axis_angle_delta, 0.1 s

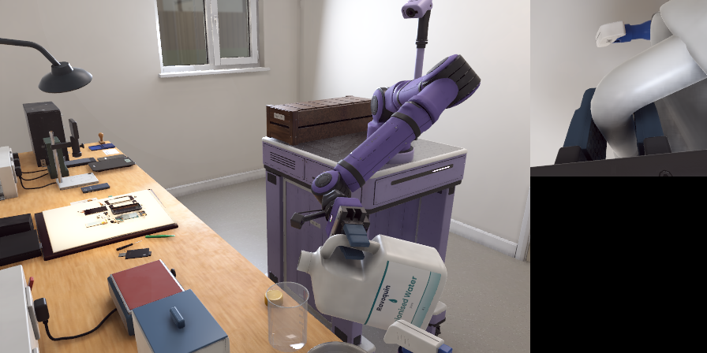R 733 -731 244, 87 -41 -27, -31 -3 -95, 24. Camera 1232 -1251 634, -80 50 -32, 54 84 -2

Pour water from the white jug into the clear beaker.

position: -0.2 -0.2 0.5; rotation: 0.80 -0.60 0.00 4.7; gripper: 0.0
